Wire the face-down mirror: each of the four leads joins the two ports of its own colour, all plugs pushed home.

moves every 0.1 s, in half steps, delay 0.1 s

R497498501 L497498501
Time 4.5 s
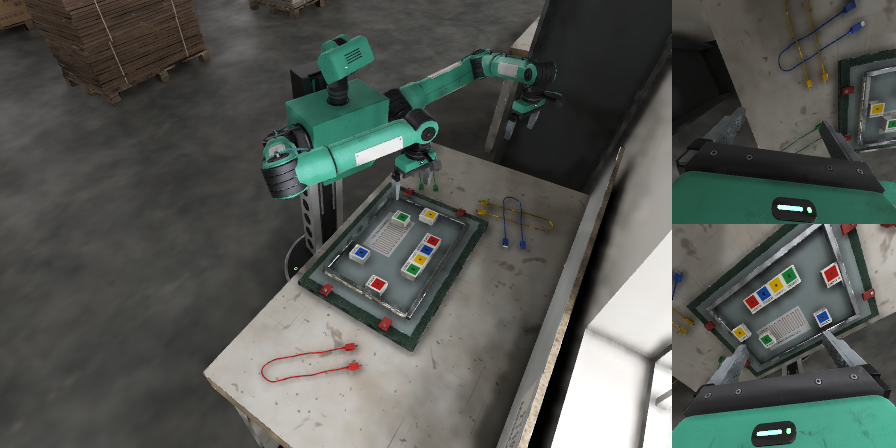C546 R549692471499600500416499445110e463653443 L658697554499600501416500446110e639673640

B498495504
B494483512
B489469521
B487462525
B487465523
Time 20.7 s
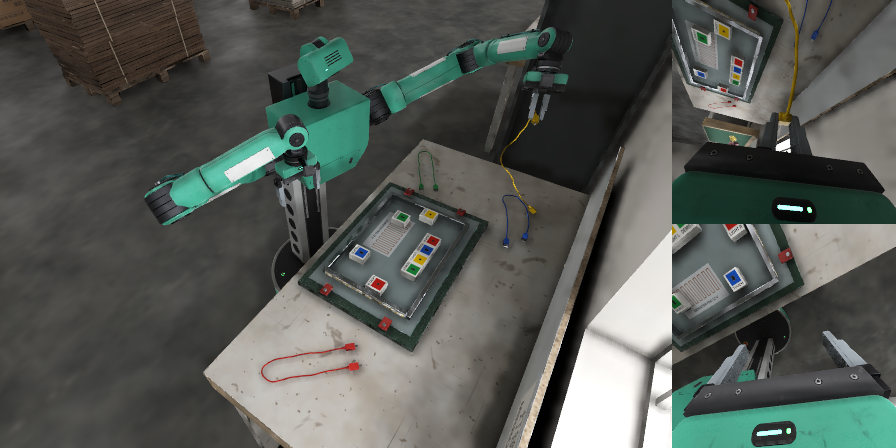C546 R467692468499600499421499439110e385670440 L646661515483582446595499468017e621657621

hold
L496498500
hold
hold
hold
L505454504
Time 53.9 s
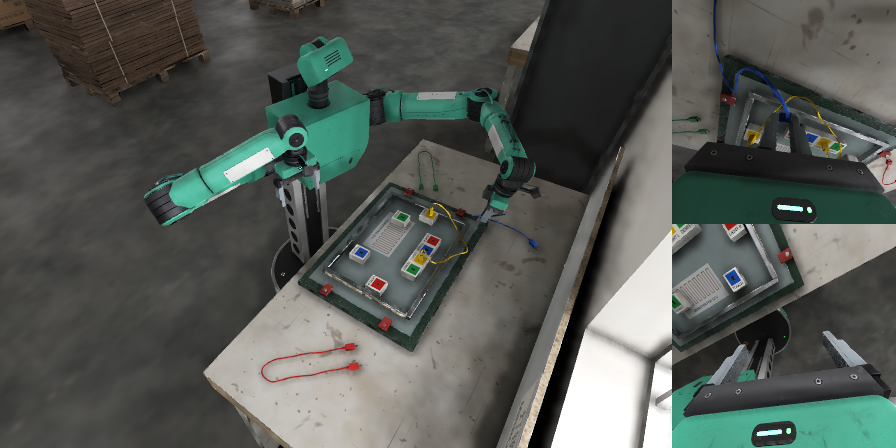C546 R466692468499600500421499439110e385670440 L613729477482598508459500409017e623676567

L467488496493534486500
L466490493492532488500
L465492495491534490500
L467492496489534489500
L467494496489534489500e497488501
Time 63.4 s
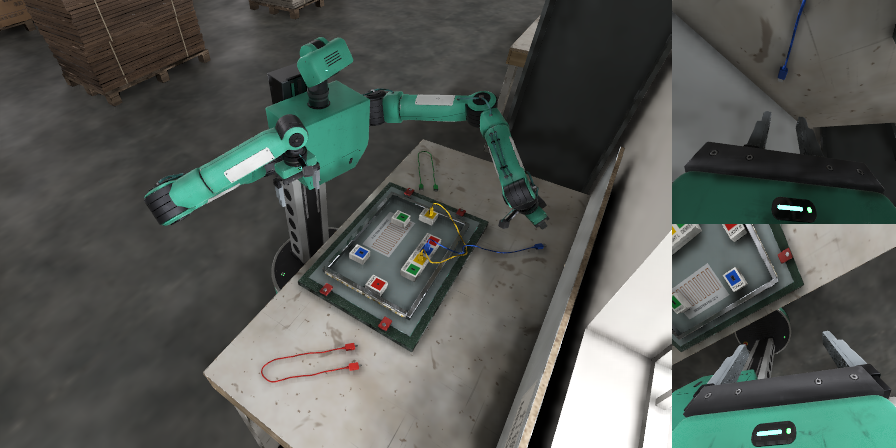C546 R466692468499600499421499439110e385670440 L664739479562576520471499596038e621677560

L547560501506516474500
L534564501503514475500
L519556501502510479500
L508544501501508486500
L501526503501506492500
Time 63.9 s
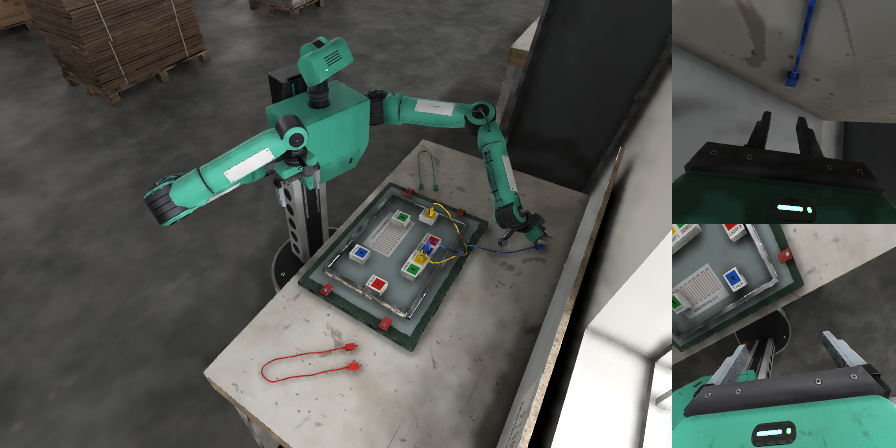C546 R466692468499600499421499439110e385670440 L675755479580559515482500598038e621685557

hold
hold
L499498502
L497502501500498500492
L492518503500494500500
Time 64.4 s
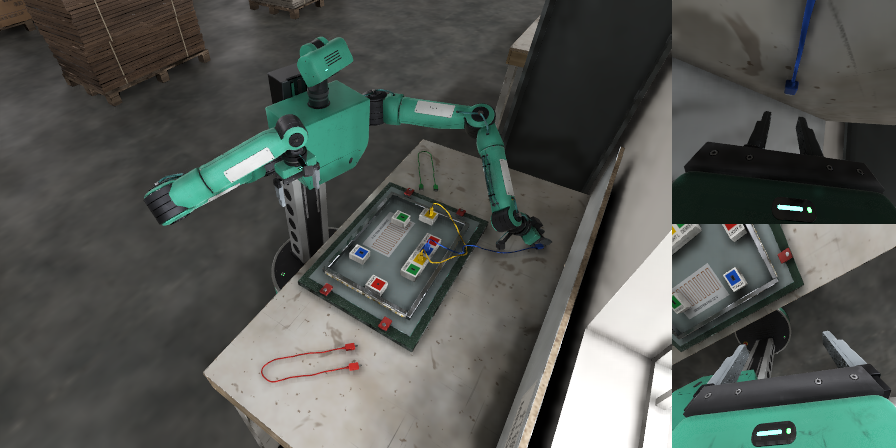C546 R466692468499600499421499439110e385670440 L675757479581557514483500599034e621687557

L488534504499492502500
L490540503
L495536502
L497526503
L497516503
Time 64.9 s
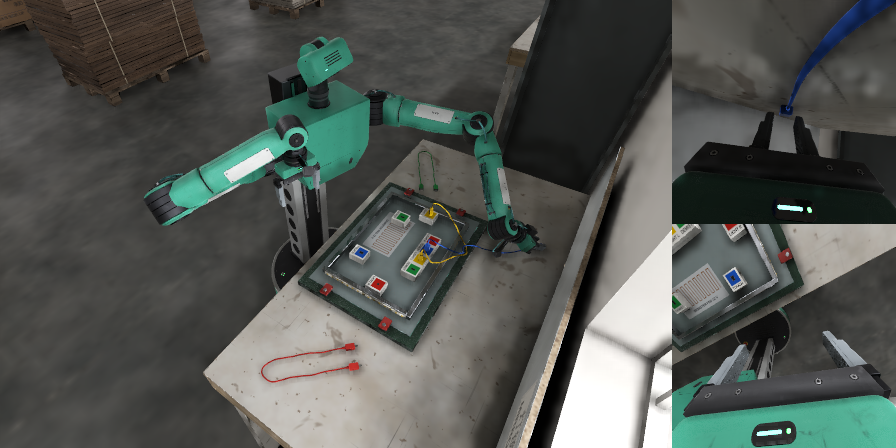C546 R466692468499600500421499439110e385670440 L673767479580557517480500598030e620692554

L499506502
hold
hold
L499498502500500500470
hold
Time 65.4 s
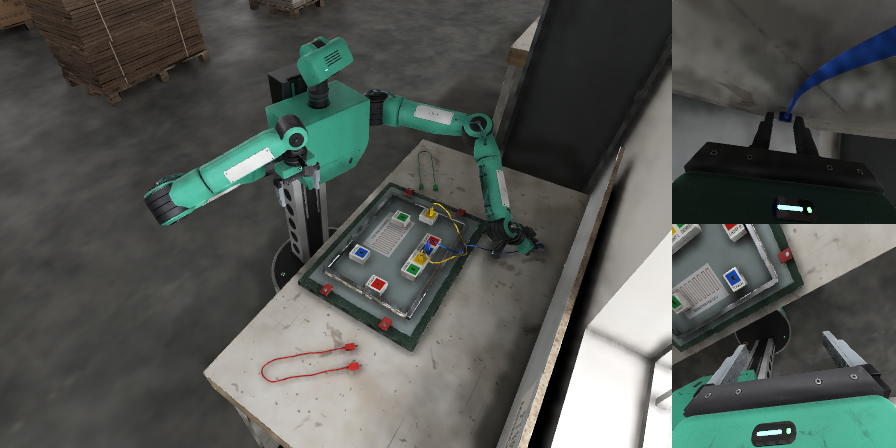C546 R466692468499600499421499439110e385670440 L673768479580557517480500598026e619694554

hold
hold
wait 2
L488468502498496506500e498478499
L476438501498494510500
L455422499496492516500
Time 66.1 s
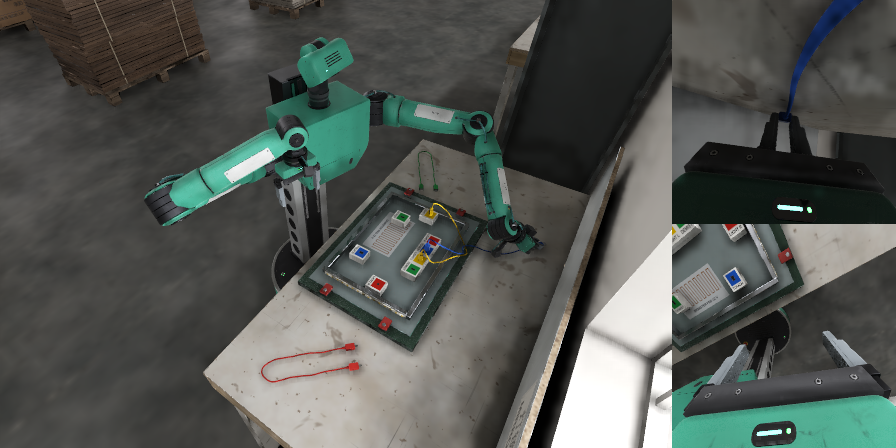C546 R466692468499600500421499439110e385670440 L671764479578560518478500598017e619692554

L438424499495490519500
L424428496494488521500
L416438495493486523500e493464495
L410444495492486525500
L404450492492486527500
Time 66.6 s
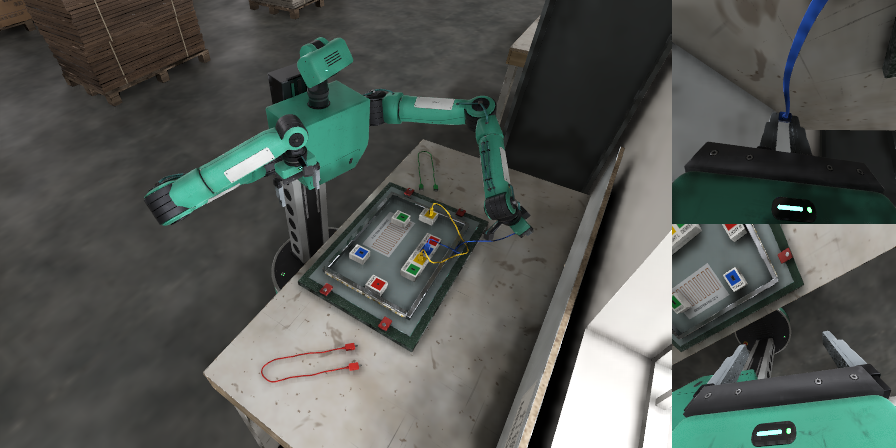C546 R466692468499600500421499439110e385670440 L652745478563574521469500595017e620680557

L400456493489486528500
L397460494489486528500
L395466493489486528500e494490493
L393470492487484527500e493490491
L392472492485484528500e496496494
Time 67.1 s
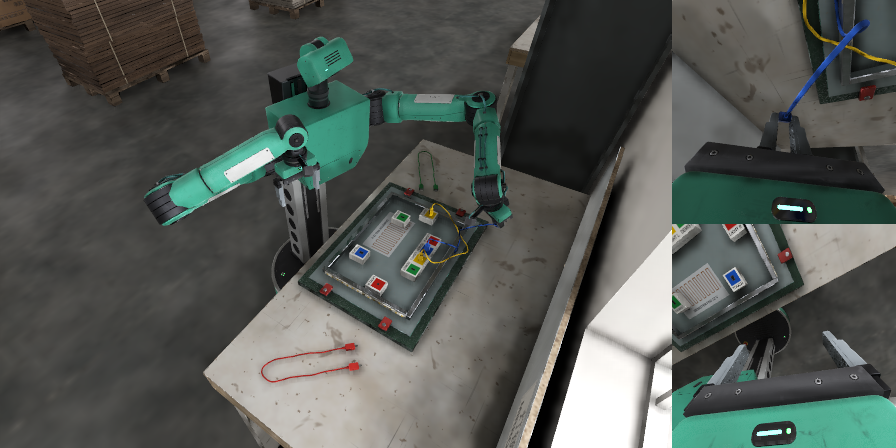C546 R466692468499600500421499439110e385670440 L624733475540590519457500590017e619675557

L387476492484484530500e498502495
L387480492484484530500e498506493
L387484492483484528500e498508493
L387488492483484528500e500510496
L385490491480484529500
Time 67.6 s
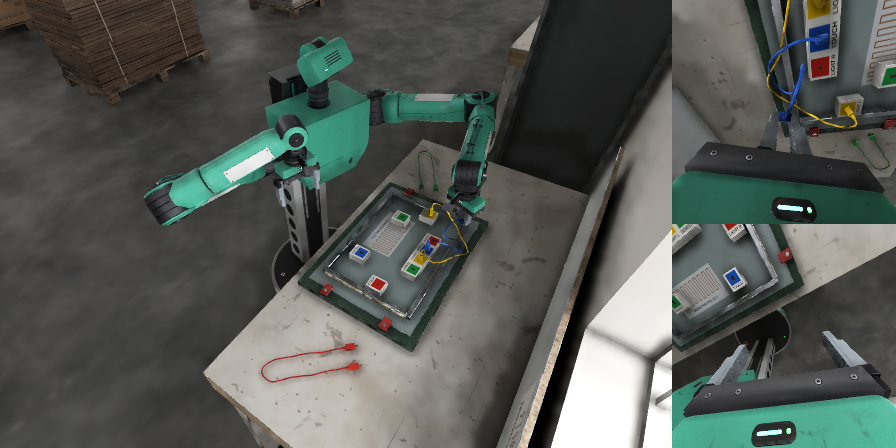C546 R466692468499600500421499439110e385670440 L593727473513599508444501583017e618674556

L386492489481486527500
L385496491481486527500
L387500492479486526500e499518491
L387502492477486525500
L387506492480486524500
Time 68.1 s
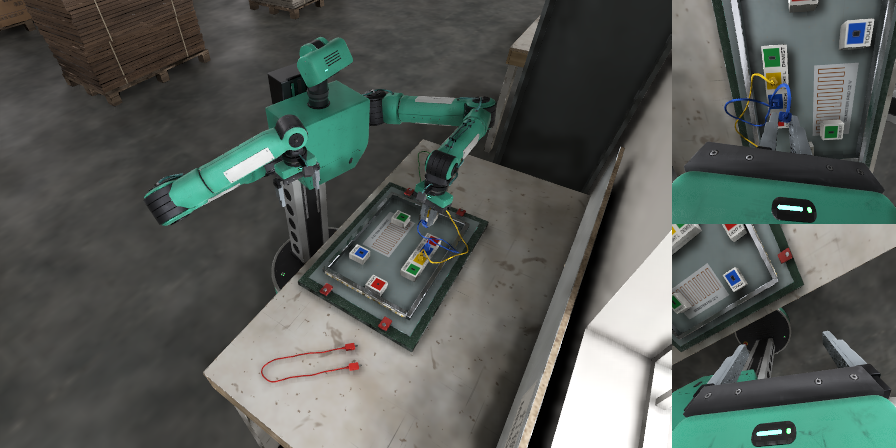C546 R466692468499600500421499439110e385670440 L562726470490599490433501574017e618678555

L387510492480486522500
L392516492479488520500e489522474
L391520493479488520500e486522471
L394526495479488520500e483526467
L403536496480490518500
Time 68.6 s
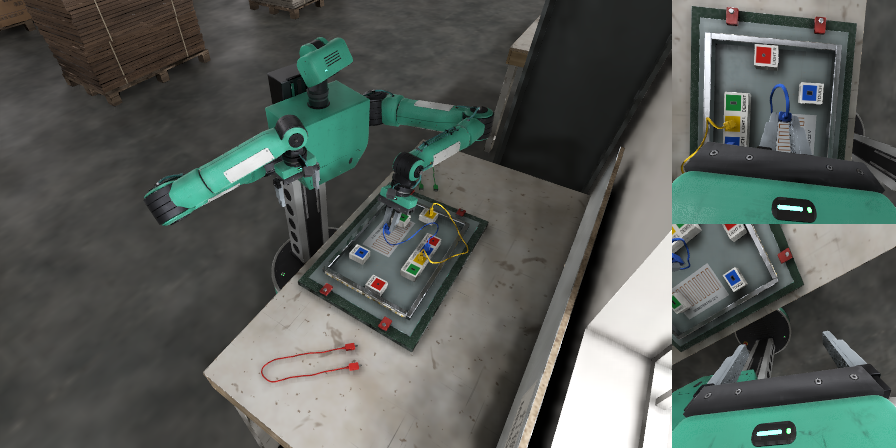C546 R466692468499600500421499439110e385670440 L532730467474592469424500565017e615683548

L417544497482492514500
L436550498485492511500
L457550500488494508500
L480544503491496507500
L492526503
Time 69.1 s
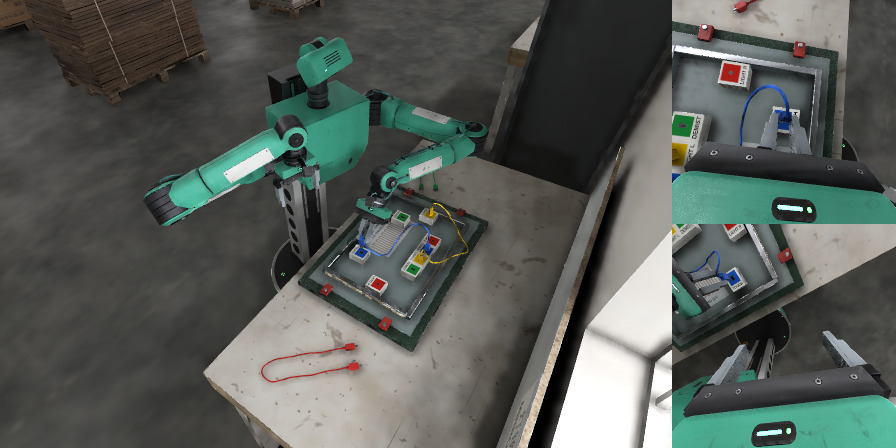C546 R466692467499600500421499439110e385670440 L514743466468583455419500558017e611694540

hold
hold
hold
L503508503499498502500
L506516502501496503500
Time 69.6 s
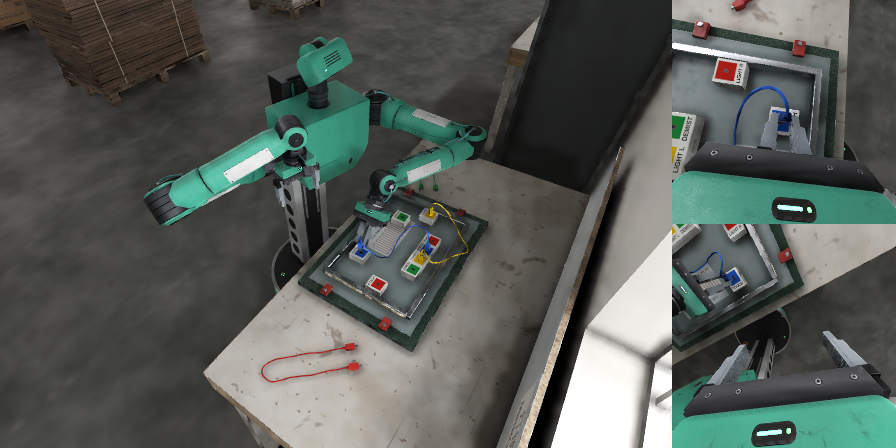C546 R466692468499600500421499439110e385670440 L514745466467582453418500558017e611697540

L506514502
L501510503
L499508504
L499506504
L501506503
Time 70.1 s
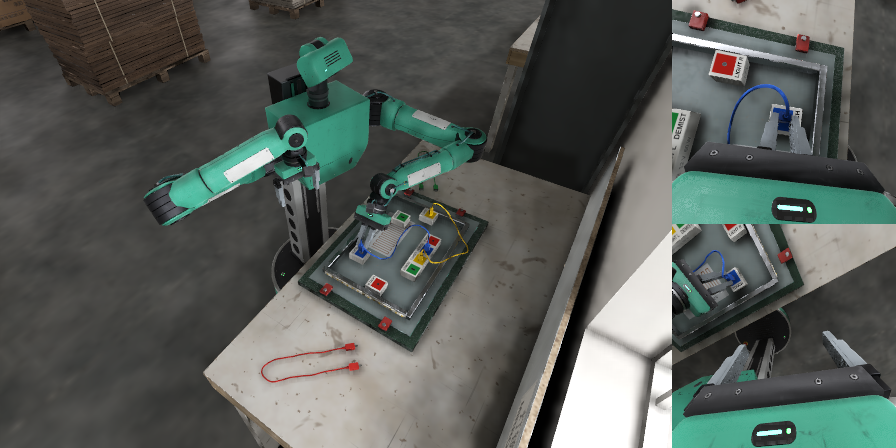C546 R466692468499600500421499439110e385670440 L514749466467582453417499556017e611700541

L501508503e500500500
L499506502
hold
hold
L499512504
L499520504
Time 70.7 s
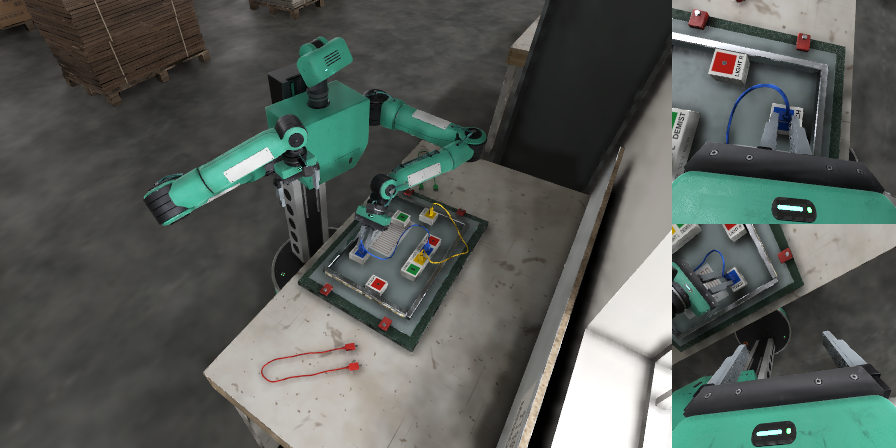C546 R466692468499600499421499439110e385670440 L514750466467582453417499556017e611700541

L499522504
L499522504
L499526502
L499528502
hold
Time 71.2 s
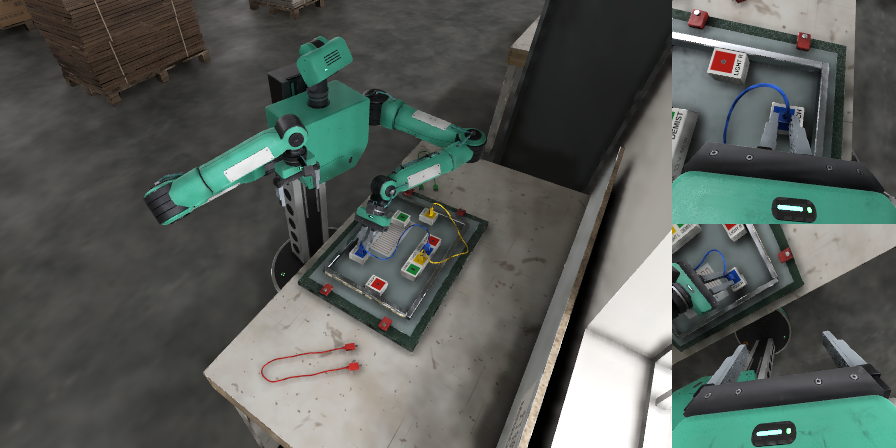C546 R466692468499600499421499439110e385670440 L514752466467581452417499556017e612702542

hold
L499512502
L499506502
L499500502
L499496504
hold
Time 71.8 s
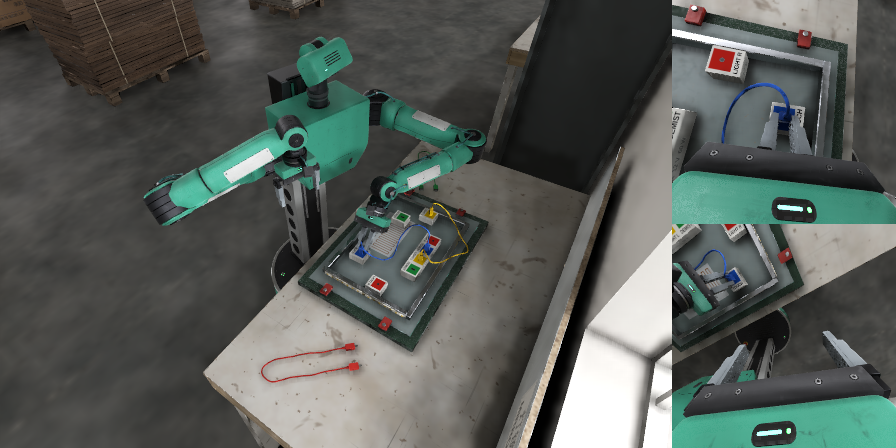C546 R466692467499600500421499439110e385670440 L514752466467582453417499556017e611702541

hold
L500496504500500500521
hold
hold
hold
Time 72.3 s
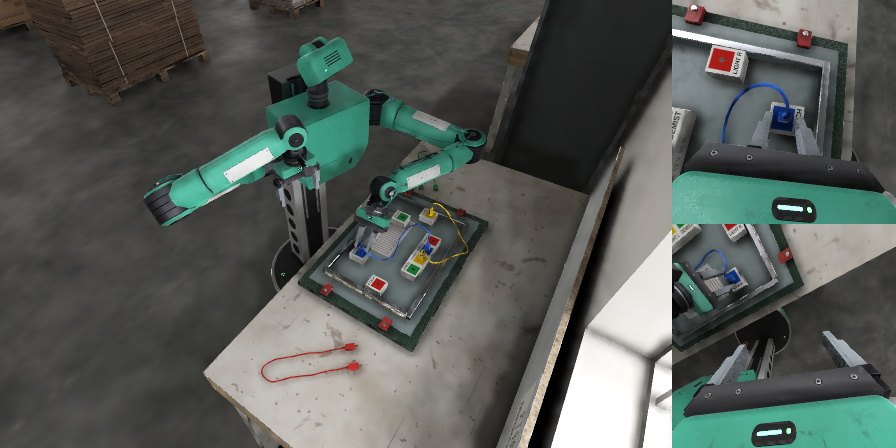C546 R466692468499600499421499439110e385669440 L514752466467582453417499556038e611701541

L505484509
L515458523
L524432533
L525414536e523446535
L520410531e516442530
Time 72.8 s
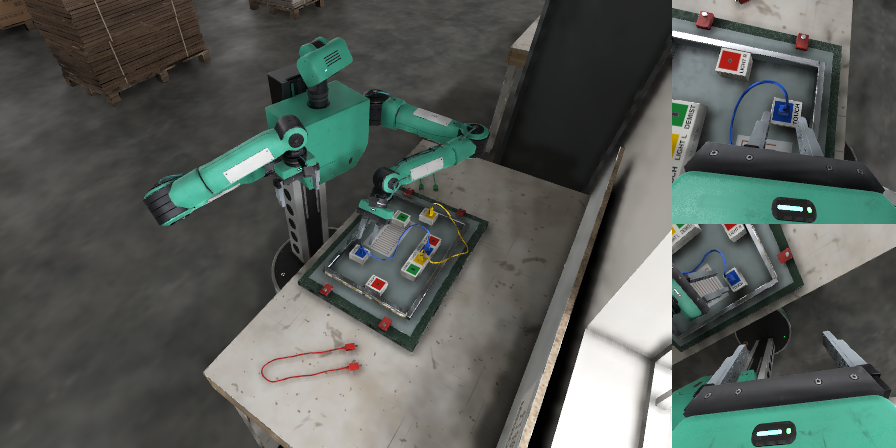C546 R466692467499600500421499439110e385670440 L517743470467582453417499556038e614696545

L515412523e510448523
L507424516e508456518
L505438509
L502458505
L501480503
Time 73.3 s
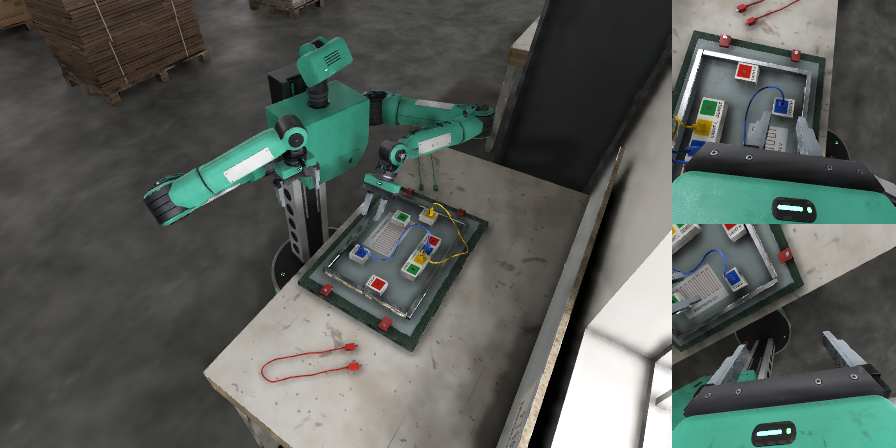C546 R466692468499600500421499439110e385670440 L521722475467582453418499557038e617683551

hold
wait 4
L501500503
hold
hold
hold
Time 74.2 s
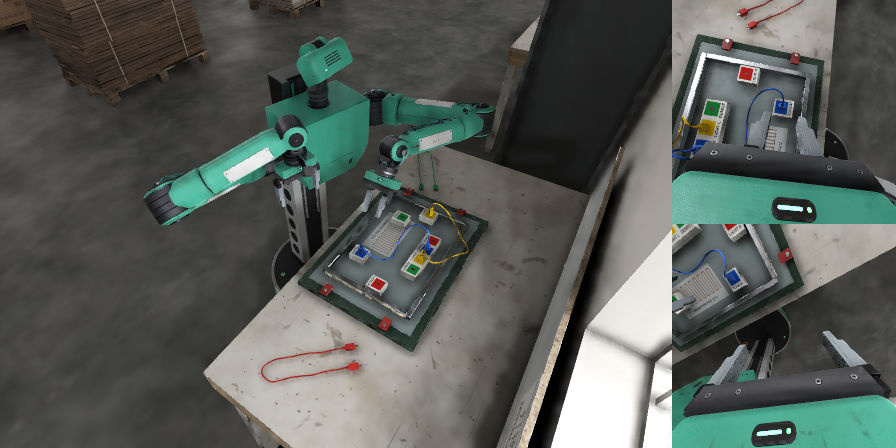C546 R466692468499600500421499439110e385670440 L521720475467582454418499557038e617682551

B500498499
B501492497
B501483494
B502474491
B503466488
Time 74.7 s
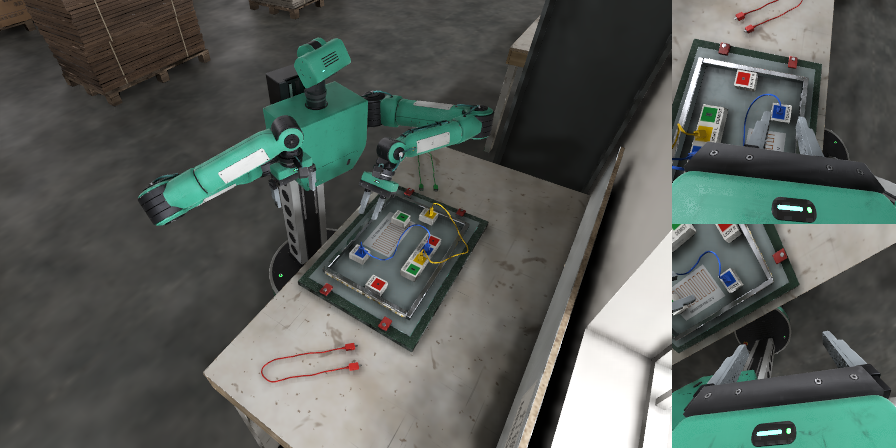C546 R462692465499600499420499440110e381670438 L517719472466582454418499558038e614682547

B503459485
B503452483
B504446481
B504442479
B504437477
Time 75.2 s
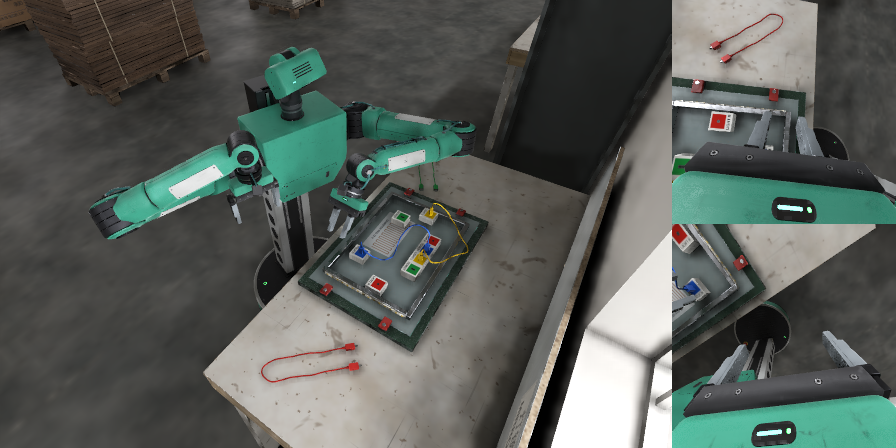C546 R434692448499600499416499445110e355670428 L490720452463582456422499563038e594682523

B504434476
B504433476
B504432475
B504433476
B504434476
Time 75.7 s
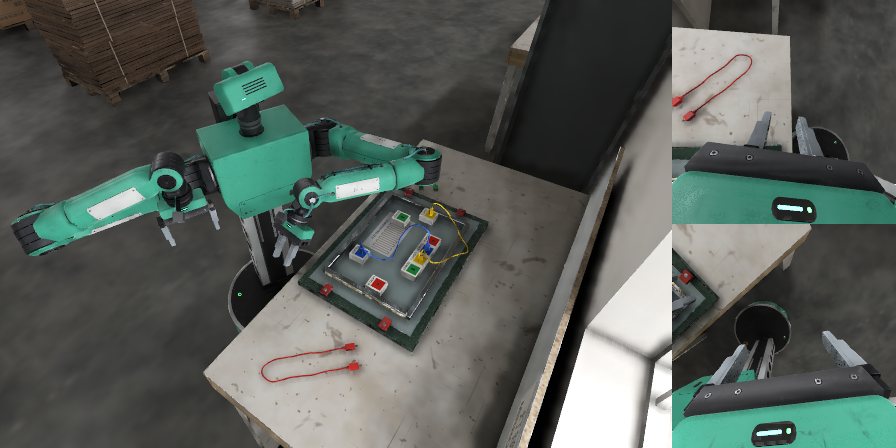C546 R393692428499600500412499453110e313670416 L449720426460582460428499570038e560682488

B504438478
B504442479
B504447481
B503453483
B503461486
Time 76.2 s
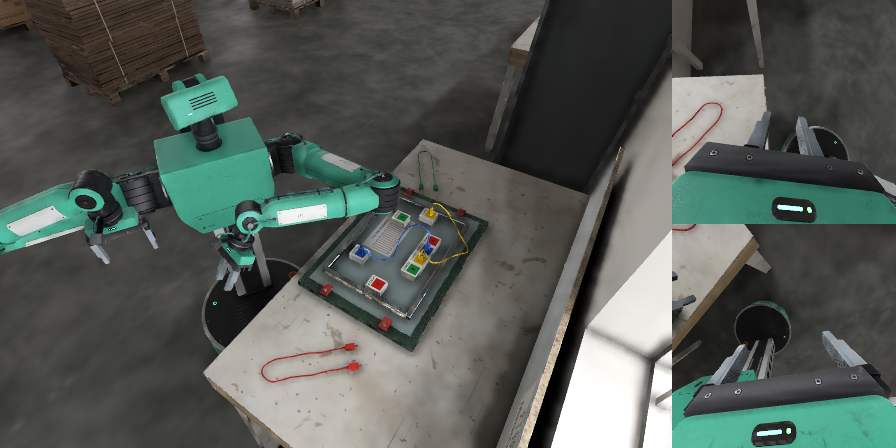C546 R357692414499600500408499460110e274669407 L412720407456582463434499575038e527682459

B502468488
B502475491
B501484494
B501493497
hold
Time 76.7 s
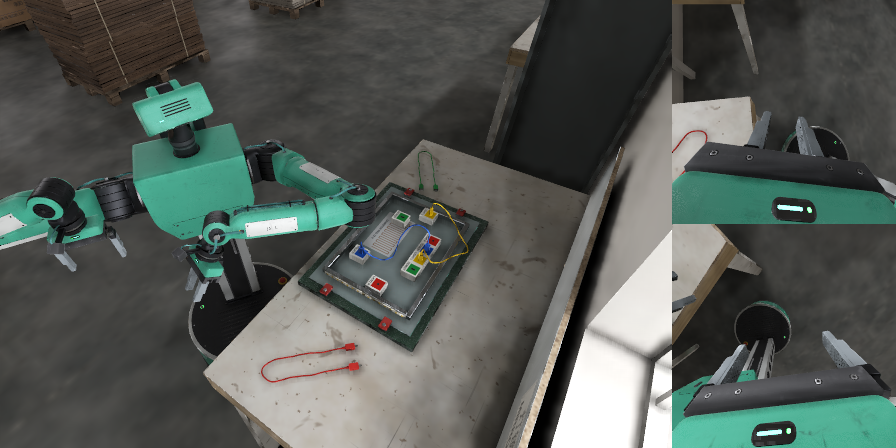C546 R340692408499600500407499464110e256669405 L395720400455582465437499578038e510682447

hold
hold
hold
L529500492506504491500
R501498503 L567502483513506484500
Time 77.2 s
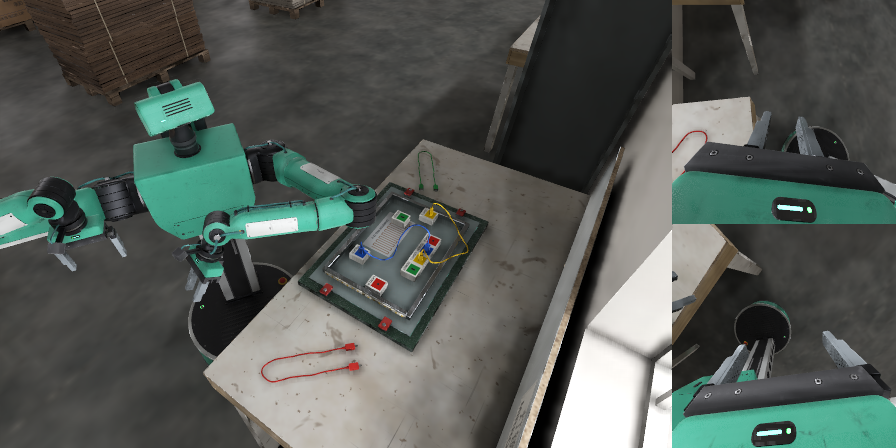C546 R340692409499600500407499464110e255670405 L396720400456583466438499578038e509682446

L591506478517508479500
L599510477517510474500
L596512475517510472500
L593512477518510471500
L591514478519510469500
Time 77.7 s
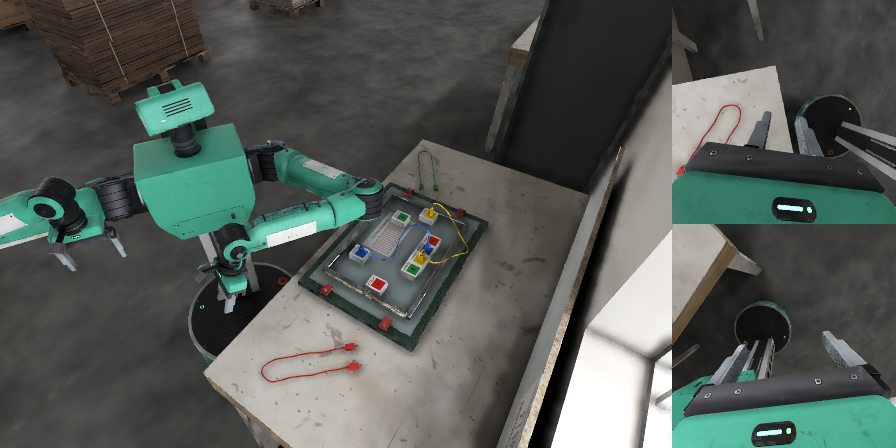C546 R341692409499600500407499464110e255669405 L421722393473595484445499584038e514680451

L589514477519510469500e490480494
L586514478517512468500
L583514479515512467500
L583516479515510467500
L583516479515510467500
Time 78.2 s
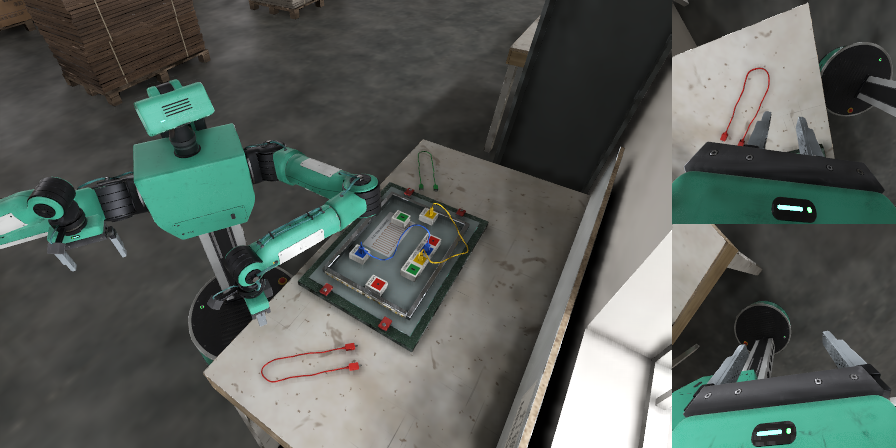C546 R341692409499600500407499464110e255669405 L445727387501600502455499589038e512676450

L581516480513512467500
L581516480511512466500e482486486
L581518480511512466500e482488486
L581518480511512468500e478480485
L583520481511512468500e475474486
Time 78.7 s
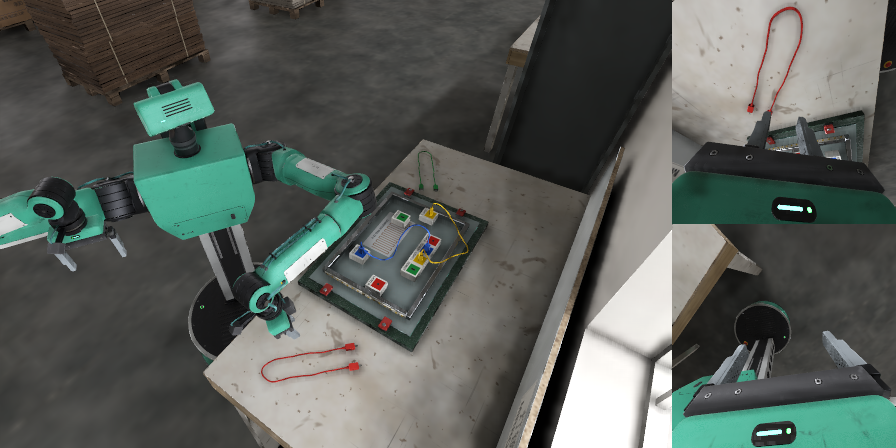C546 R341692409499600500407499464110e255670405 L467732380532594513465499594038e508673447

L583520481509512465500e476484484
L583526479509512465500e479502481
L586530478509510467500e482512480
L583538479507512466500
L581544480507512466500
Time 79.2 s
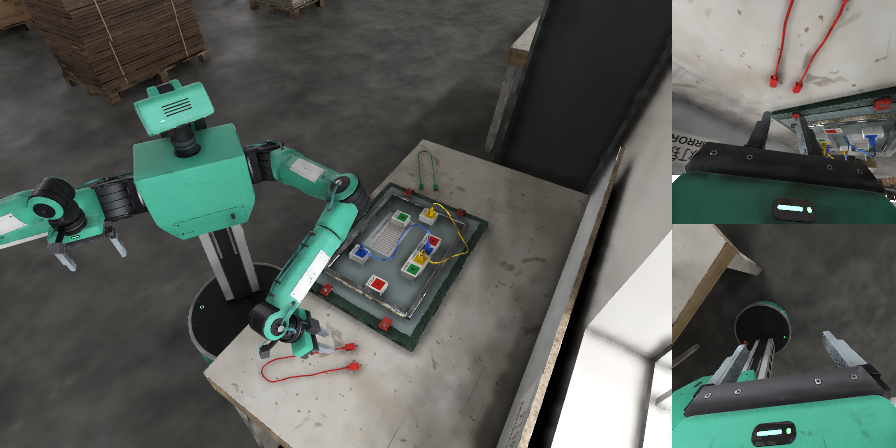C546 R341692408499600500407499464110e255669405 L490740374561577517475499597038e503670443

L569552484505512470500
L552556488504510474500
L531554493502508479500
L512546496501506486500
L506528502
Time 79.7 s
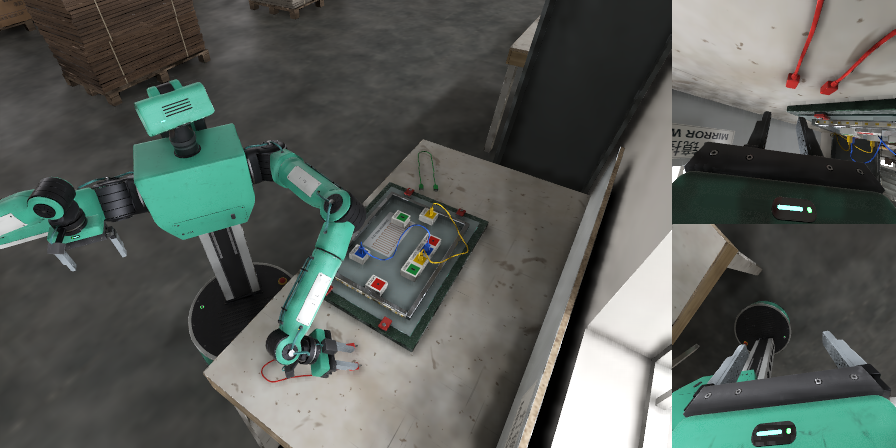C546 R341692408499600500407499464110e255669405 L504755370579559514483499599038e499679438

L501508503499502497500
hold
hold
L495518507500498500492
L491538512
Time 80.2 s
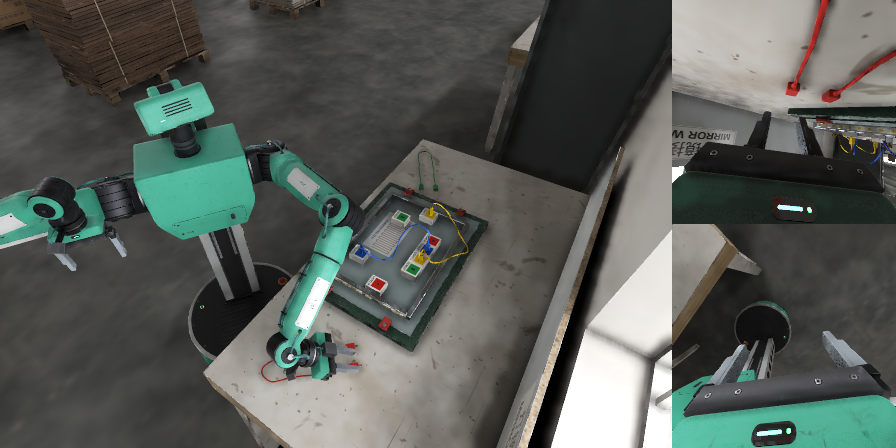C546 R341692409499600500407499464110e255669405 L504758370581557513484500599038e498682437

L494542510500498500500
L499534504
L501528503
L501516503
L500508504
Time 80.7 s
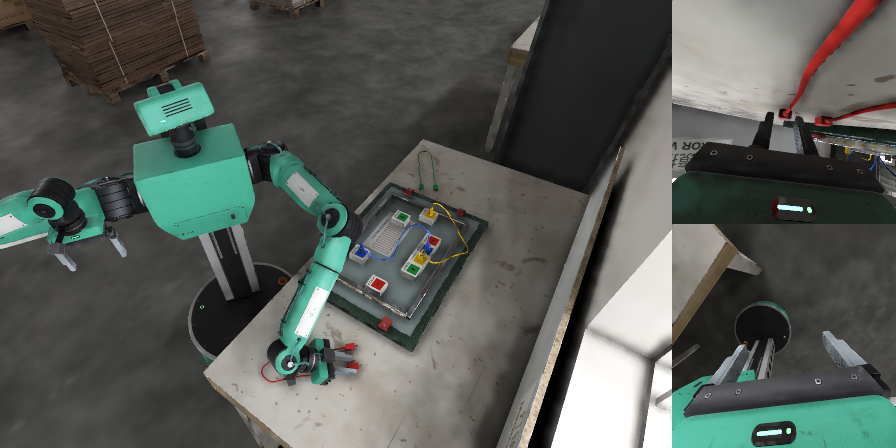C546 R341692408499600500407499464110e255669405 L503768371581557514483500598030e497688435

hold
hold
L501498503499500502470
hold
hold
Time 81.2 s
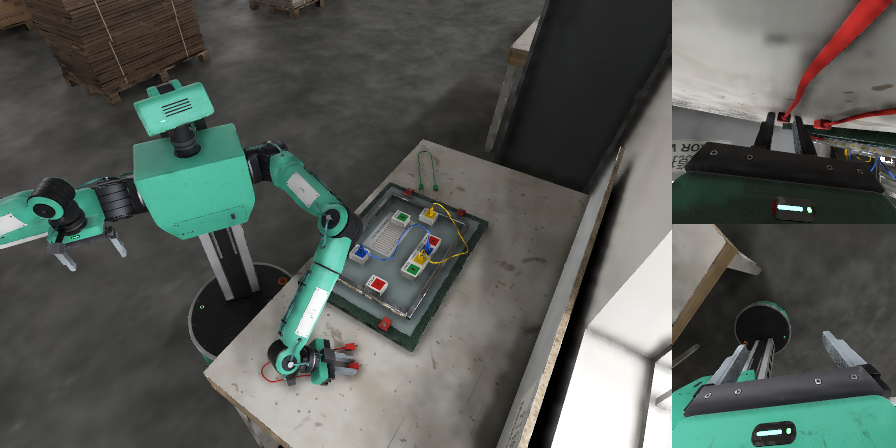C546 R341692409499600500407499464110e255669405 L503768371581557514483500598017e497689435

hold
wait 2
L502470505499502508500
L505442510498504516500
L507426520494504526500
L508424529494504532500
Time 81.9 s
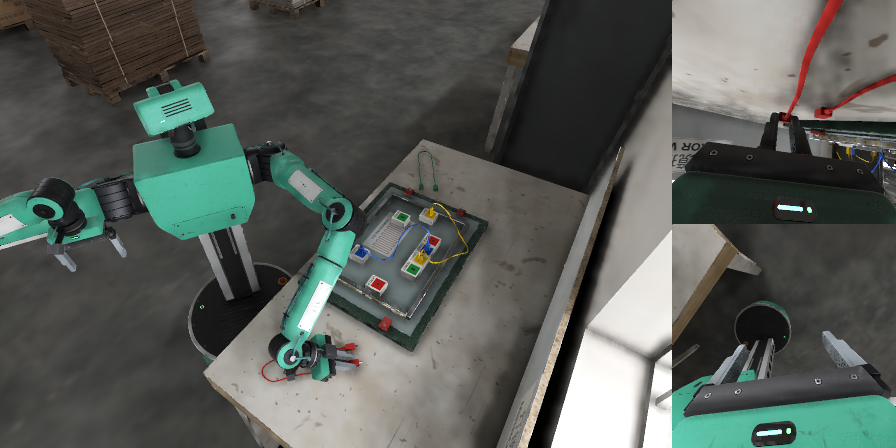C546 R341692408499600500407499464110e255669405 L504762372577562512484500599017e501684439

L510426534495504535500
L513434537498504533500e556462571
L515438543498506533500e554468575
L514444546497506535500
L517450550497504535500
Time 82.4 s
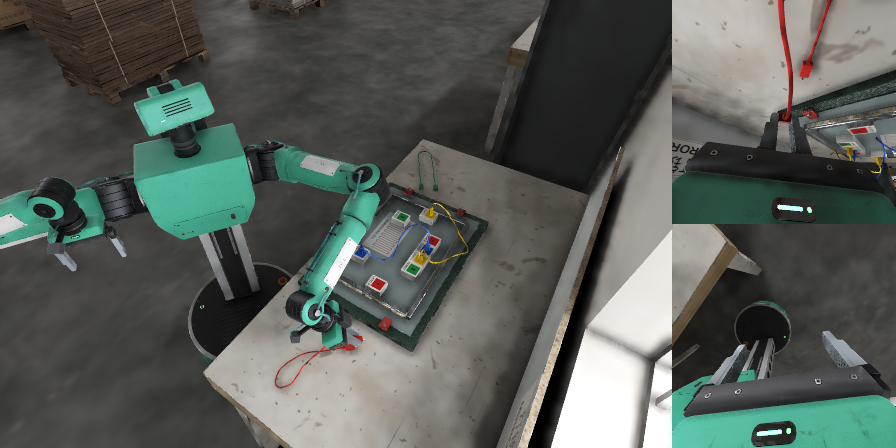C546 R341692408499600500407499464110e255669405 L507743381554584506490500599017e518672459

L519454550497504535500
L518460552498506533500
L519464555498506533500
L520470559499504534500
L520474559499504534500
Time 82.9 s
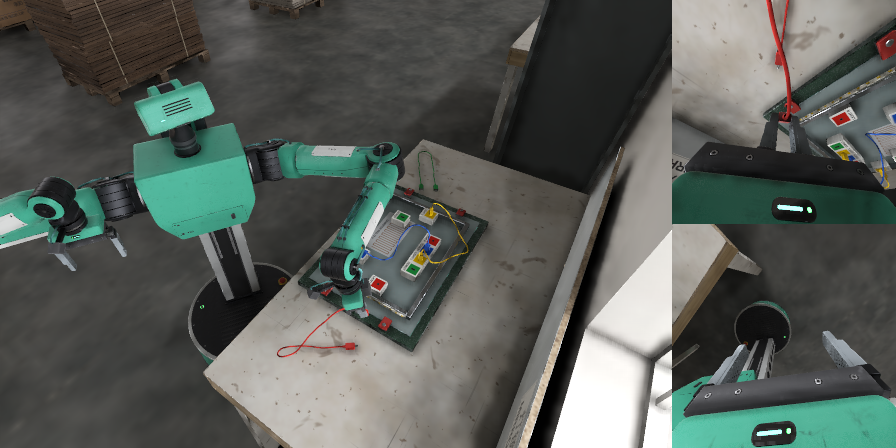C546 R341692409499600500407499464110e255669405 L512730395524597501495501600017e531672482

L521480560499506534500
L523486563499506534500
L521494566501504535500e516522569
L521500566501506535500e512522567
L523508567501506535500
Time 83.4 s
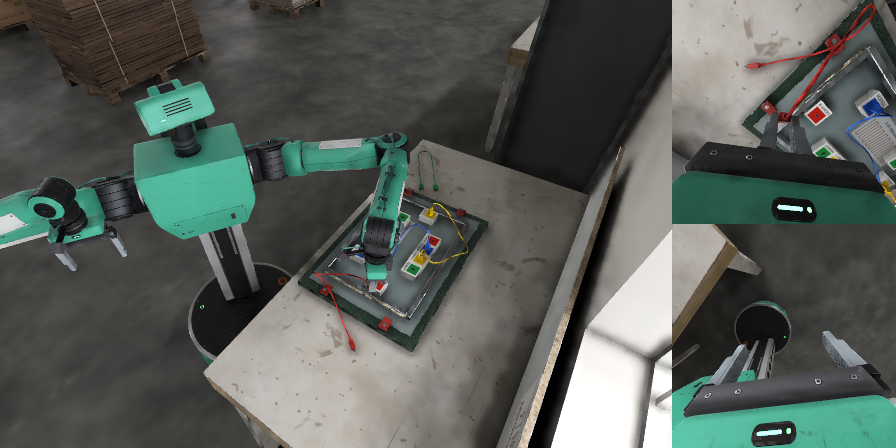C546 R341692409499600500407499464110e255670405 L518726412491600500500500600017e538678504

L524518565502504533500
L521534562502506533500
L518544557502506533500
L515552544503504531500
L509556532502504527500
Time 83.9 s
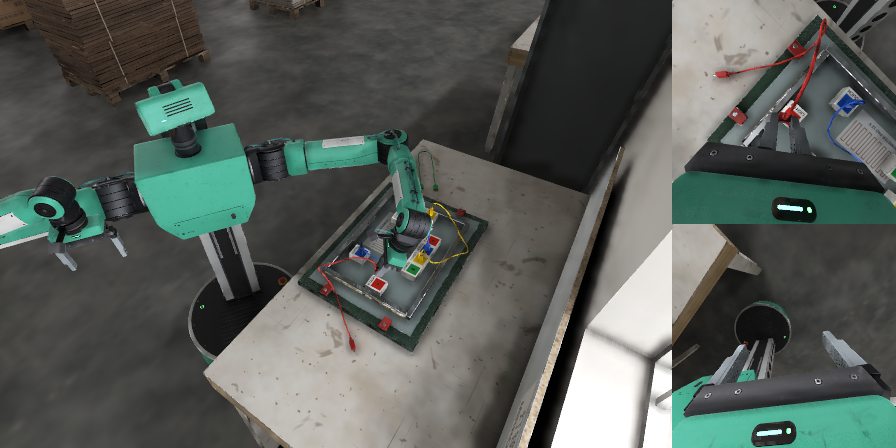C546 R341692409499600500407499464110e255670405 L525733429459591502506500600017e540687521

L503552519503504520500
L501542509500502515500
L499524504501502509500
hold
L497498501
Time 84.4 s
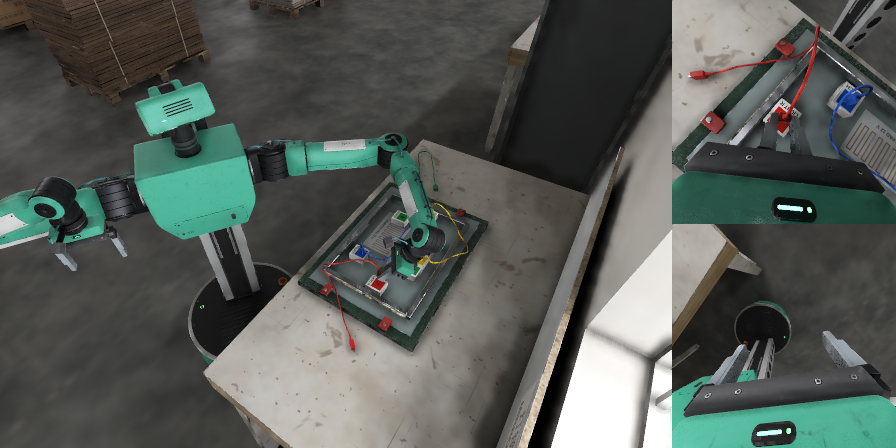C546 R341692409499600500407499464110e255670405 L527746433443582505508500600017e541692522

hold
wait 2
L497496501
L496496500
hold
hold
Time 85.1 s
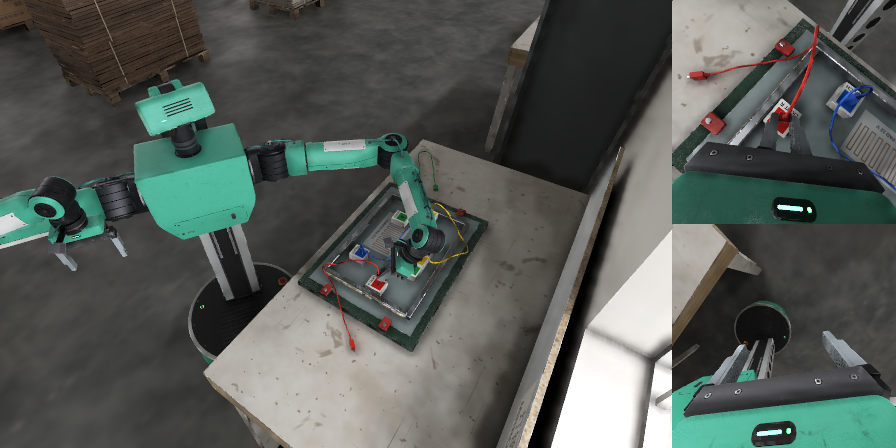C546 R341692409499600500407499464110e255670405 L526745433443582505509500600017e541692522

hold
L498506499499500502500e500494489
L499514497500500504500
L499514497
L499512502
L499508502
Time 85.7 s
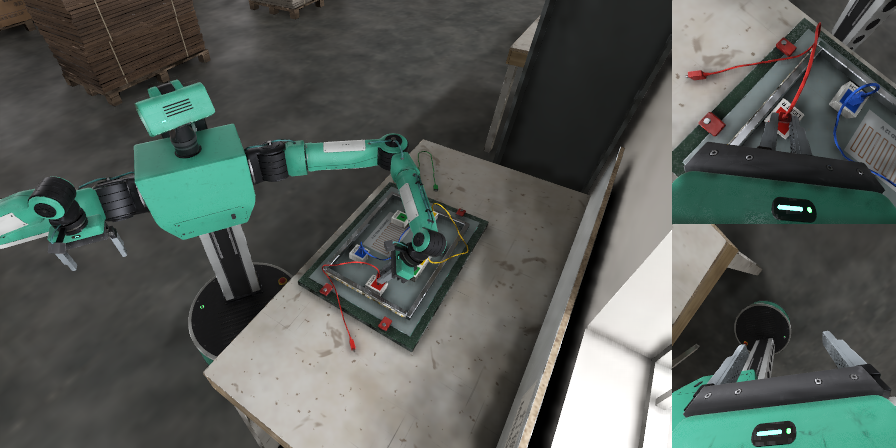C546 R341692409499600500407499464110e255670405 L526748432441581505509500600017e541692521

L499506502
L497506501
L497506501
hold
hold
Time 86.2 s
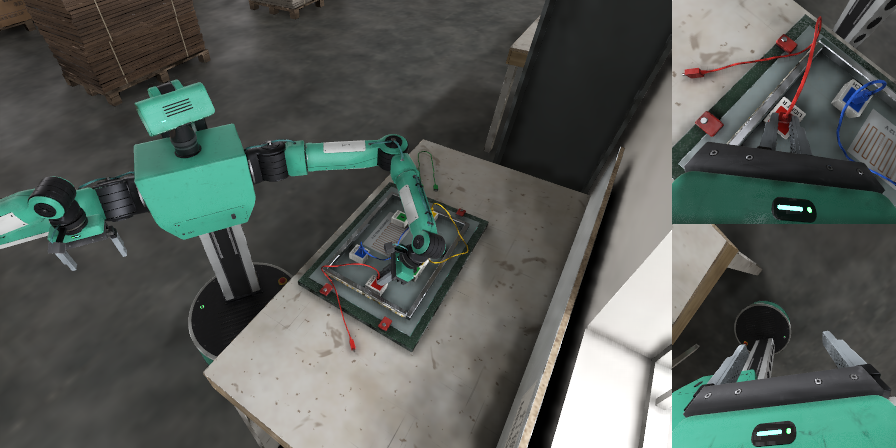C546 R341692409499600500407499464110e255670405 L526750432441581505509500600017e541692520

hold
L499506502
hold
L497506501
L497504501
L497504503
hold
L499504504
hold
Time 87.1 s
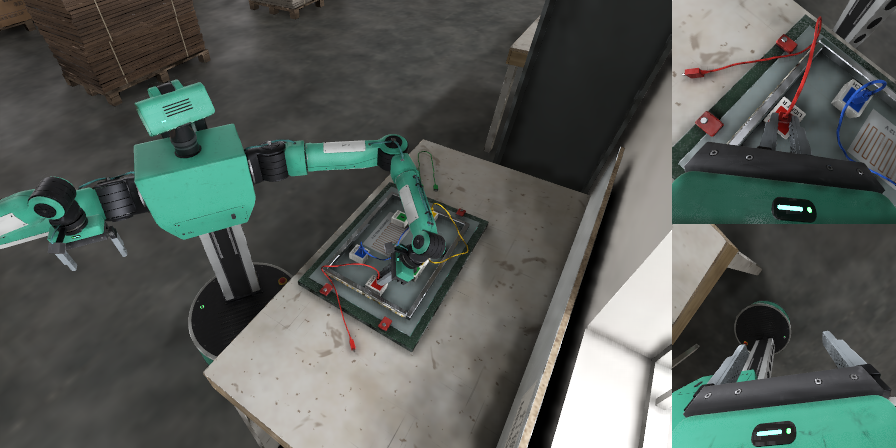C546 R341692409499600500407499464110e255670405 L526750432441580505509500600017e541693521

L501504503
L500504500
hold
L499504502
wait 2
L499506502
hold
L497504501
L496504499
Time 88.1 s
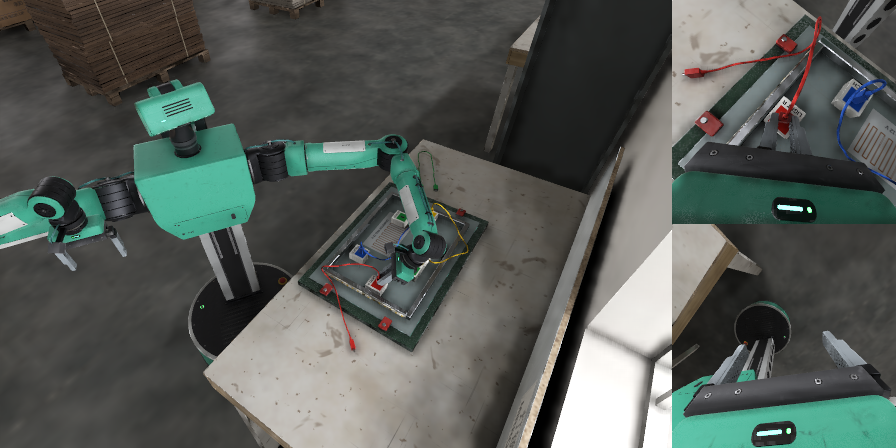C546 R341692409499600500407499464110e255670405 L526750432441580505509500600017e541693520

hold
L494504500
hold
L491504501
L490504503
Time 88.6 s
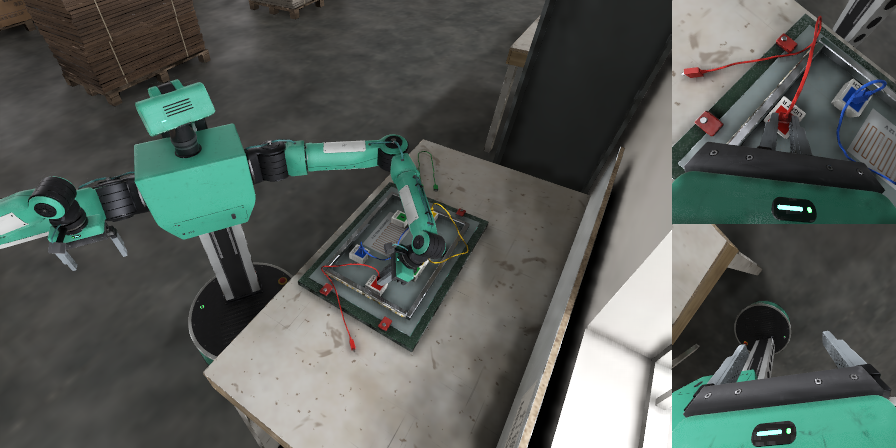C546 R341692409499600500407499464110e255670405 L526750432441581506509499600017e541692520

hold
L492504503
L491504505
hold
L493504506
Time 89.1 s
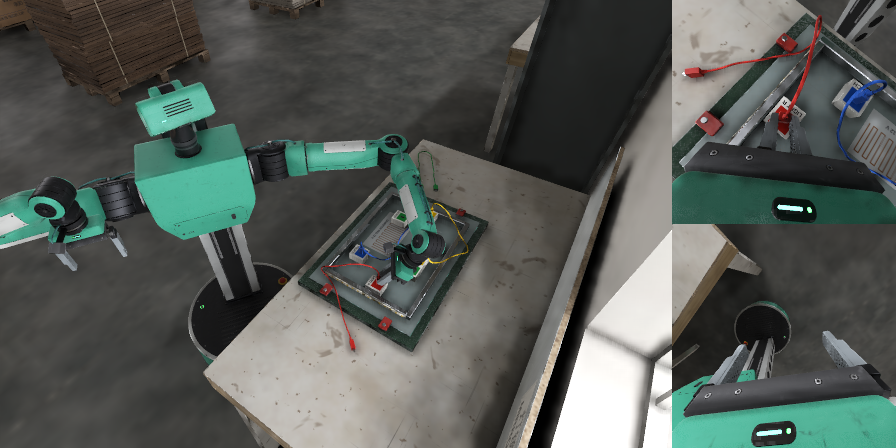C546 R341692409499600500407499464110e255670405 L526750432442581505508500600017e541693521

hold
L495504507
L498504506
L499504504
L499506502
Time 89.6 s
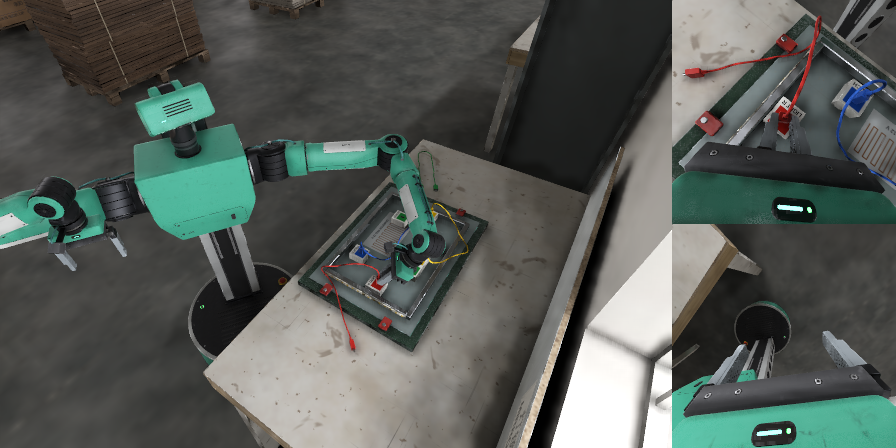C546 R341692409499600500407499464110e255670405 L526750433441581504508501600017e541693521

L500506500
L503506499
L500504500
L499504504
hold
